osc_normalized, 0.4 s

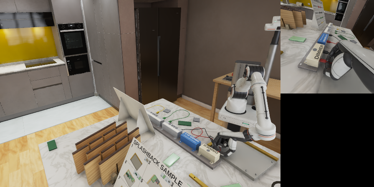R 703 23 23, 35 -25 -90, -39 -91 10, 0, tips 23 53 155, 27 75 156, 10 64 89, -14 61 80, -31 59 72. Base. Camera 1623 164 795, -72 -57 -40, -60 80 -4

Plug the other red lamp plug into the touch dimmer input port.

[-0.058, 0.022, -0.011, 0.000, 0.000, 0.000, 1.00, -0.015, -0.131, 0.062, -0.027, 0.144, 0.059, -0.003, -0.006, 0.038, 0.001, -0.021, 0.059, 0.001, -0.010, 0.023, 0.002, -0.001, -0.001]
